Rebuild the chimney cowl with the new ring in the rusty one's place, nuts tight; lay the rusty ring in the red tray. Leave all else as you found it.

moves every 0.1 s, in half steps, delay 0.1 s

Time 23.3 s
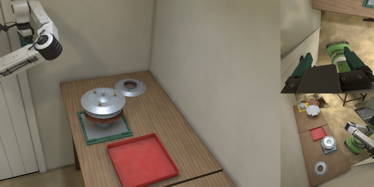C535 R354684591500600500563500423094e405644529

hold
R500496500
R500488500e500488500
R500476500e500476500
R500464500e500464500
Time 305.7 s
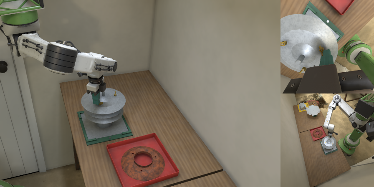C535 R456714521500600500468500405000e441614452

R521500535
R534498523
R539498505
R541500492
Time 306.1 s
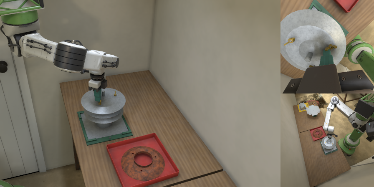C535 R458714528500600499468499405000e447615457

R542500479
R531500472
R512500465
R492500461
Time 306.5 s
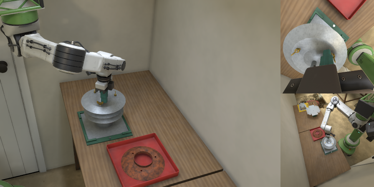C535 R466714525500600500468500405000e445616455

R478500463
R468500476
R461500495
R457498509
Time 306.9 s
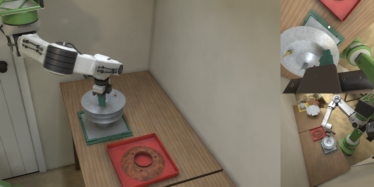C535 R463714518500600500468500405000e439615450

R458498521
R469500528
R488500537
R506500540
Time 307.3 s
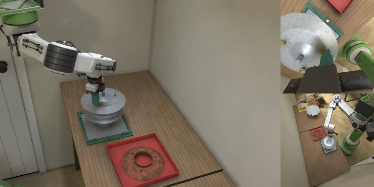C535 R456714521500600500468500405000e441614452

R521500535
R534500521
R539498505
R542498493
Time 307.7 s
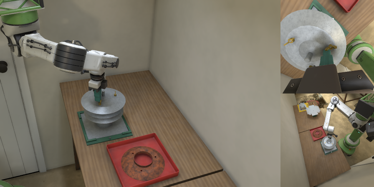C535 R459714528500600500468499405000e447616457

R542500479
R530500470
R512500463
R492500461
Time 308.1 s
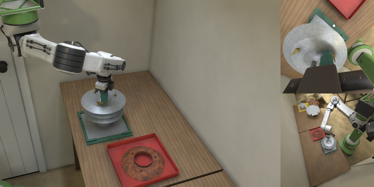C535 R466714525500600500468500405000e445616455

R479500465
R468500476
R461500495
R457500509
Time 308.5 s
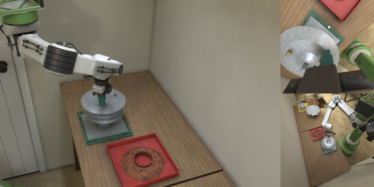C535 R463714518500600500468500405000e439615450

R458500521
R469498528
R488498537
R506500540
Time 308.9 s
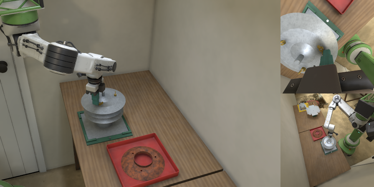C535 R456714520500600500468500405000e441614452

R522500537
R532500524
R539500505
R543500491
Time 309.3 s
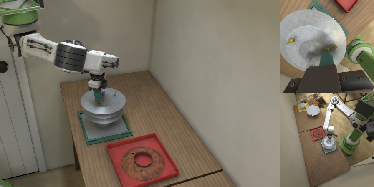C535 R459714528500600499468499405000e447616457

R542500479
R529500470
R510500464
R492498461
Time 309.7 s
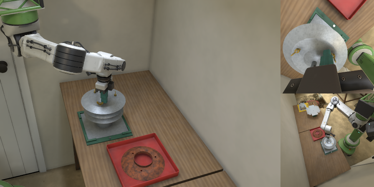C535 R466714525500600500468500405000e445616455

R479498465
R468500476
R461500495
R457500509
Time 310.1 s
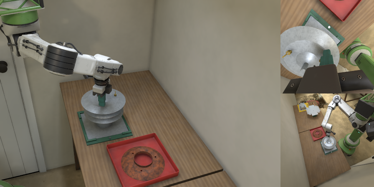C535 R463714518500600500468500405000e439615450

R458500521
R469500528e519510513
R488500537
R506500540
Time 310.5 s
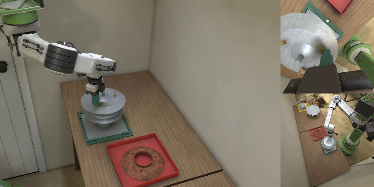C535 R456714520500600500468500405000e441615451

R522500537
R532500524
R539498505
R543498491
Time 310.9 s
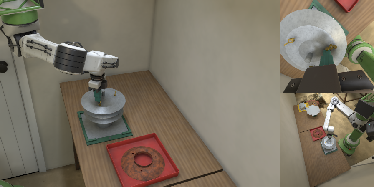C535 R459715528500600500468500405000e447617456

R542500479
R529500470
R510500464
R494500460
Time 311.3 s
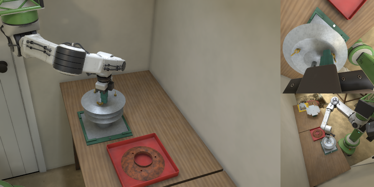C535 R466715525500600500468500405000e445617455

R479500465
R466498477
R459498496
R457500509
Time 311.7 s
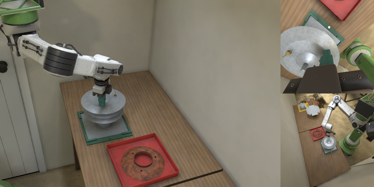C535 R464715518500600500468500405000e439616450

R460500521
R468500526
R482500518
hold
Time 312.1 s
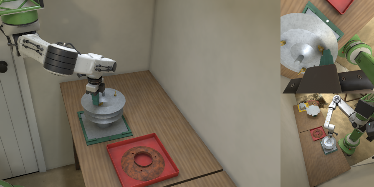C535 R456715520500600500468500405000e440615451

hold
hold
R501488502500500500514
R503478503500504500518
R516478504502512499500
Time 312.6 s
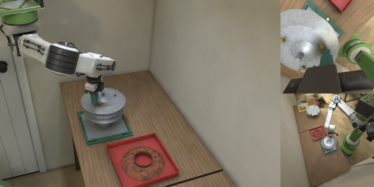C535 R454714522500600499468499405000e441615452

R528488504502520499500
R530502503500524500500
R524510503500520500500
R513516500500512500500
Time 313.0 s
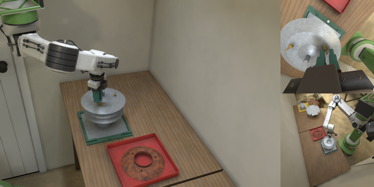C535 R458711523500600500458500409015e441614452

R504518499
R500512500
hold
hold
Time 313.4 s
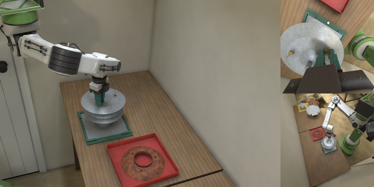C535 R461715523500600500452500413018e443616453

R500500500500500500482
hold
hold
hold
hold
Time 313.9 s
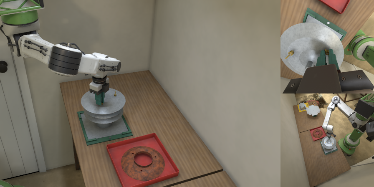C535 R461715523500600500452500413009e443616453

hold
hold
hold
R500500500500544500500
R500500500500590500500
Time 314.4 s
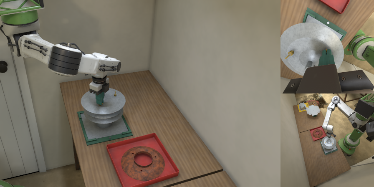C535 R461715523500600500451500413002e443616453

R501500502500610500500
R501500502500612500500
R501500502502612499500e493516492
R501500502501608498500
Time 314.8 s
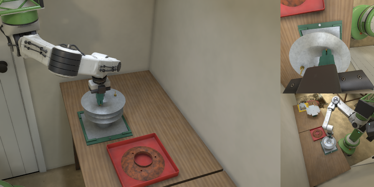C535 R461715523500600499406499466002e443618452

R501500502500584500500
R500500500500466500500
hold
hold
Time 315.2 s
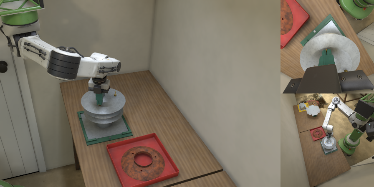C535 R460715523500600500400500504002e442619452

hold
hold
R500500500500498500516
hold
hold
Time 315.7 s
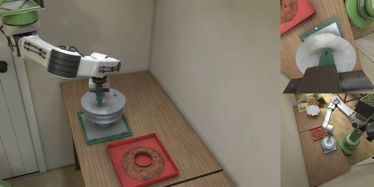C535 R461715523500600500400500490002e442619452

hold
hold
hold
hold
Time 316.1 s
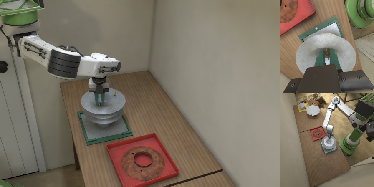C535 R461715523500600500401500490018e442619452

hold
R500478500
R500454500501500502540
R501436502501502502540
R500426506500502500540
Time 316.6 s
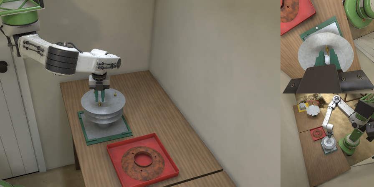C535 R461709523499600500401499490018e441615451

R503416522500500500540
R505414543500498500540e509478516
R508432567500500500540e537496533
R509452579500500500540e556496552
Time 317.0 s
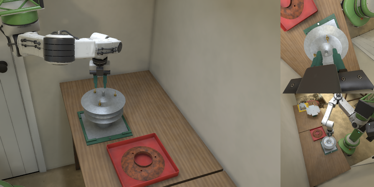C535 R461691529500600500401500490037e439607453

R508470569500500500540e550488554
R505480551500500500540e535492539
R502490527500500500536e517494522
hold
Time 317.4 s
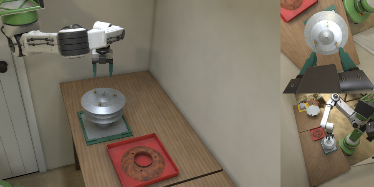C535 R463685542500600500401500490071e449605463

hold
hold
hold
hold
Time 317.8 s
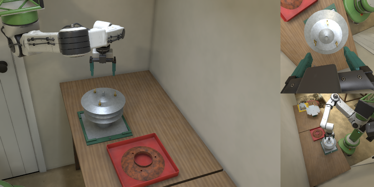C535 R463685543500600500401500490094e449605464

hold
hold
hold
hold
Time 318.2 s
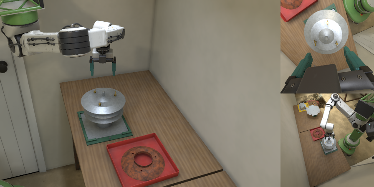C535 R463685543500600500401500490094e449605464

hold
hold
hold
hold
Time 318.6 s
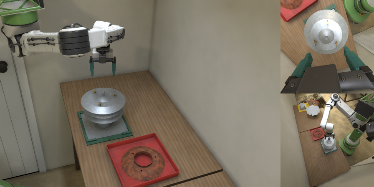C535 R463685543500600500401500490094e449605464

done
